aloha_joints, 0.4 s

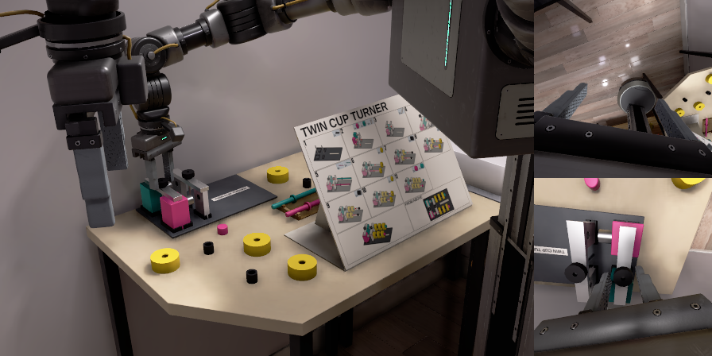R joints 72 40 -85 63 -78 -10 152, 579 -405 106, 0 0 -100, 65 76 0, 40. L joints 131 31 -130 89 -75 34 140, 561 333 439, 0 0 -100, 0 -100 0, 110. Torso joints 854. Camera 466 846 668, -9 -90 -42, -99 12 -4
[2.282, 0.549, -2.267, 1.550, -1.311, 0.597, 2.438, 1.00, 1.250, 0.697, -1.478, 1.108, -1.358, -0.168, 2.657, 0.36, 0.854]

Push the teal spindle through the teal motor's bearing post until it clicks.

[2.287, 0.548, -2.266, 1.551, -1.314, 0.599, 2.438, 1.00, 1.383, 0.867, -1.692, 1.526, -1.299, -0.110, 2.704, 0.36, 0.853]
